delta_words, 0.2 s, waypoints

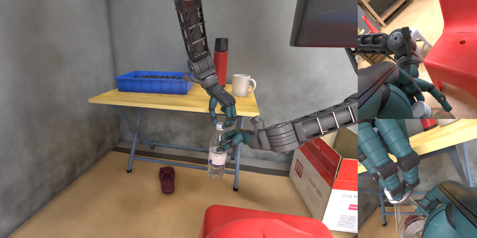R 152 351 678, -80 58 18, 21 -1 98, 53, tips 16 20 124, 20 87 126, 3 88 125, -13 83 122. L 148 269 688, 0 100 1, -77 0 63, 23, tips 16 -29 124, 24 -66 125, 6 -67 125, -10 -43 55. Base. Camera 740, 0 34 94, 100 0 0

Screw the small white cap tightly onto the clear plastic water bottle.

R up 1 tipaway 0 close 15t503533489i499480498m500487498r501498500 L right 1 down 1 cw 21 close 15t502469487i498516495m499516493r500501501 B500500500
